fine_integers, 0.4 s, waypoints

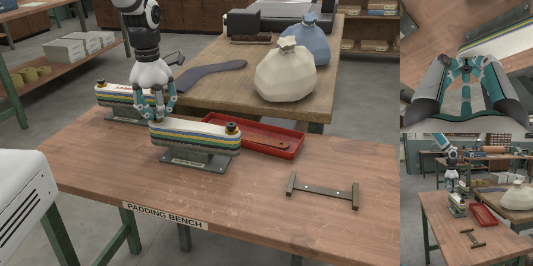R 593 -111 932, 0 0 -100, -100 5 0, 19, tips 0 -17 146, 17 -6 146, 10 14 146, -11 14 146, -17 -5 146. Base. Camera -136 -369 1333, 83 17 -53, 16 -99 -6
59285,-11056,93197,-21699,22699,-49,1870,0,-1726,14620,1721,-568,14639,1034,1376,14604,-1075,1391,14617,-1695,-536,14576,0,0,0

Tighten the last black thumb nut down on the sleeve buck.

59288,-11071,93270,-22712,21709,-40,2231,0,-1965,14554,1926,-590,14586,1143,1609,14545,-1205,1645,14580,-1917,-614,14538,-4,1,1
